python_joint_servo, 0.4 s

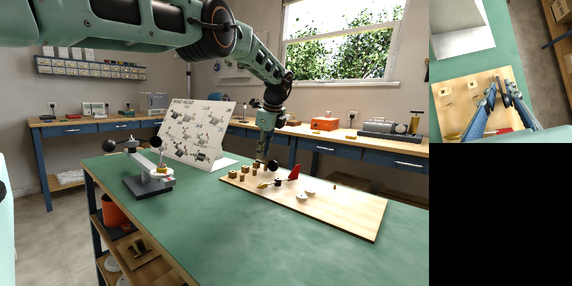R joints -8 77 -3 28 19 62 87, 788 163 79, 21 26 -94, 97 3 22, 25. Torso joints 456. Base. Camera 122 -257 294, 68 70 -23, 72 -69 2
arm.servo_j([-0.142, 1.342, -0.060, 0.488, 0.334, 1.082, 1.523])
arm.gripper.move(0.025)
torso.move(0.456)
base.move(0.000, 0.000, 0.000)

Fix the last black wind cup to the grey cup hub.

arm.servo_j([-0.140, 1.381, -0.060, 0.455, 0.334, 1.075, 1.521])
